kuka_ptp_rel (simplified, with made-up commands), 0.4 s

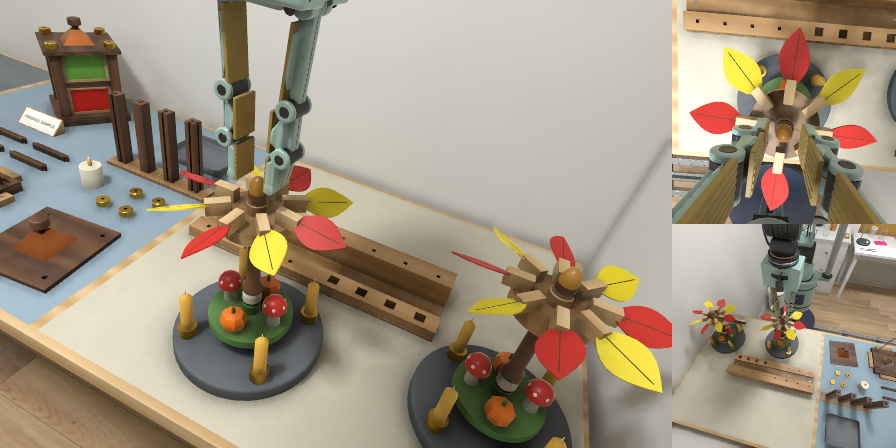R joints 1 16 109 0 54 2, 662 -12 283, 0 0 -100, -5 -100 0, 34. Torso joints 18. Camera 303 -232 512, 77 26 -58, 42 -90 15

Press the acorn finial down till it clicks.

PTP_REL {A1 0.12, A2 -5.19, A3 -0.83, A4 -0.03, A5 6.25, A6 -0.09}
GRIP(72.0)
